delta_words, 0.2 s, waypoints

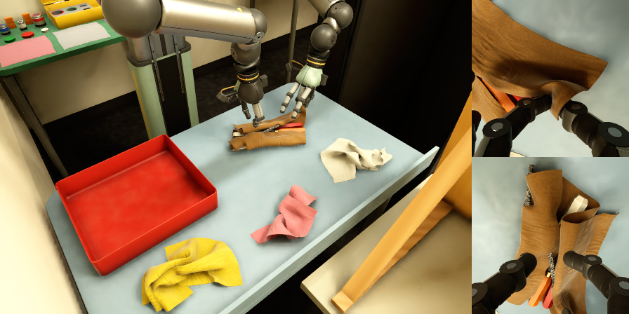R 38 615 786, 8 100 5, -48 -1 88, 25, tips 0 -23 145, 23 103 129, 0 20 146, -23 98 133. L 211 663 902, -21 95 -23, 65 31 70, 0, tips 0 11 146, 23 -78 145, 0 -5 148, -23 -78 145. Base. Camera 714, -1 70 71, 100 2 0

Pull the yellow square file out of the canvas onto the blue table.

R right 1 away 1 ccw 2 tipleft 1 close 2t500502499i500500500m500498500r500504496 L right 0t500475487i500500500m500534478r500500500 B500500500
